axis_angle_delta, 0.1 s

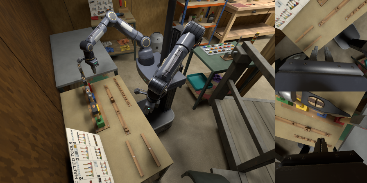R 560 -128 1042, 0 0 -100, 41 -91 0, 2. L 375 427 1085, 12 -12 -99, -71 -71 0, 23. Base. Camera 622 800 1746, -30 -60 -74, -89 45 -1

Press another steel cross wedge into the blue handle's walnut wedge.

right position: 2.7 2.0 2.0; rotation: -0.02 -0.01 -1.00 9.3; gripper: 0.0
left position: 0.0 0.0 0.0
base: 0.0 0.0 0.0
